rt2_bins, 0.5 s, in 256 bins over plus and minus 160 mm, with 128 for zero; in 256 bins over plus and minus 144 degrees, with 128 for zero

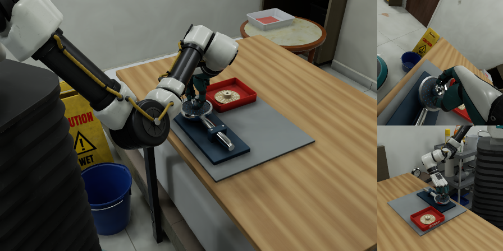R 456 -318 89, 0 -1 -100, 56 83 -1, 34, tips 15 22 124, 24 71 126, 6 72 126, -10 40 66, -21 40 59. Base. Camera -399 -722 696, 72 36 -60, 44 -90 -2

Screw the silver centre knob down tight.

0 130 128 128 128 128 158 231 128 139 126 127 122 127 128 123 127 128 128 128 128 128 127 128 128 128
